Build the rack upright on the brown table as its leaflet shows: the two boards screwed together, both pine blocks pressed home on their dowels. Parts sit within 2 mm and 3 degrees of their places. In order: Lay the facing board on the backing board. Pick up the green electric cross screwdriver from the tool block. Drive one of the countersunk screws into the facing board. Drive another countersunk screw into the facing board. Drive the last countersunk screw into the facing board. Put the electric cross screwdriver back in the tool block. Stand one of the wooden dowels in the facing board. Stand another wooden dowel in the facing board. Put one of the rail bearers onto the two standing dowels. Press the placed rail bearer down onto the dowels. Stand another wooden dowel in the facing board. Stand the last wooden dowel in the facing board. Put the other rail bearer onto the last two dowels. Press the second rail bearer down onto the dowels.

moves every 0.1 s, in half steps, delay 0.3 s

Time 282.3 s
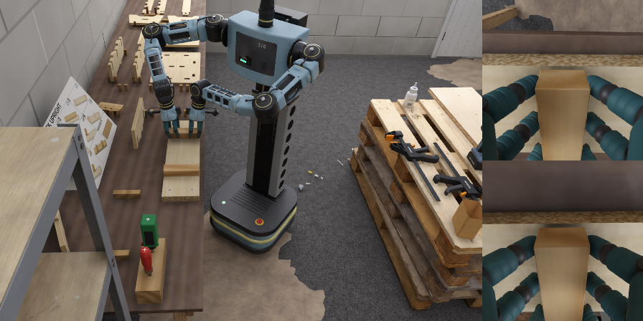C540 R435764606515599501493500600033t519475630i519524631m481524631r481475630e409686676 L457764608485599499508500400033t519524630i519475630m481475631r481525631e530703568

R507530503 L498530501
hold
R505526504501500502500 L500528500500500500500
R505514504500500510500 L500530500501500504500
R505502504498500518500 L500532500500500507500
R504500502498500518500
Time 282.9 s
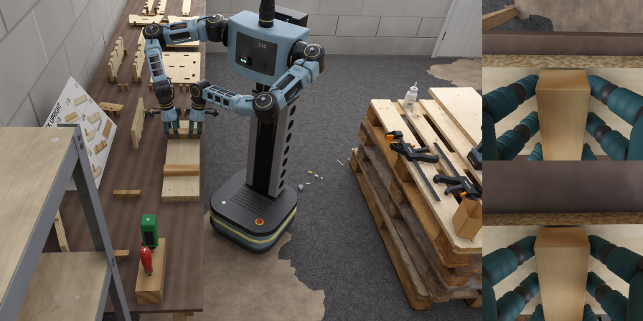C540 R435765606515599501493500600033t519475630i519524631m481525631r481476630e409686676 L457765608485599499508500400033t519525630i519476630m481476630r481525631e530704568

R504502502500500510500 L500528500500500500500
R504518502502500492500 L500514500500500486500
R504532502501500477500 L498500501502500474500
R502534503502500479500 L498498501502500474500
R505530504502500492500 L500502500501500487500
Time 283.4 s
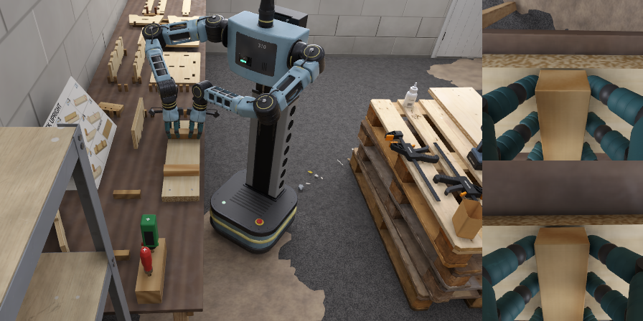C540 R435765606508600500493500600033t519475630i519524631m481524630r481475630e409686675 L457765608483598499507500400033t519525630i519476630m481476630r481525630e530704568

R507514503501500512500 L502516499500500507500t500471487i500540478m500541478
R507500503498500526500 L502530499499500523500
R507498503499500523500 L503532501499500520500
R505502504 L500528500
R504516502502500492500 L499514498501500487500
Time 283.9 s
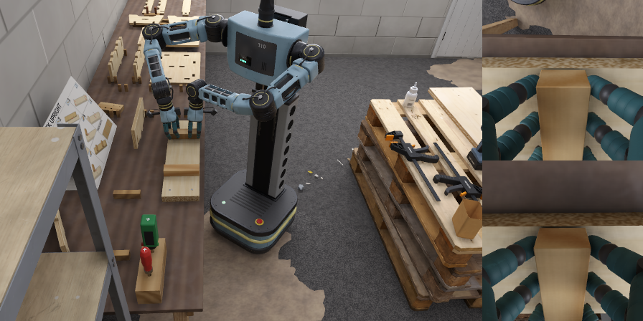C540 R435765606514599501492500600033t519476630i519525630m481525630r481475630e409686675 L457765608489599499508500400033t519525630i519476630m481476630r481525630e529704568

R502530503501500477500 L500500500502500472500
R504532502502500479500 L498496501502500474500
L500498500501500484500
hold
hold
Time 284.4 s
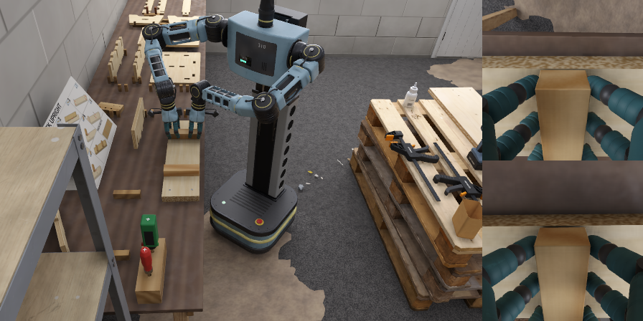C540 R435765606516599501492501600033t519476630i519524631m481524630r481475630e409687676 L457765608490600499507500400033t519525630i519476630m481476630r481525630e528703570

hold
R506514505499502513500 L500516500500500510500
R508502504498502526500 L503532501499500523500
R507500503500500524500 L503534501498500521500
R504504502501500512500 L500530500498500508500
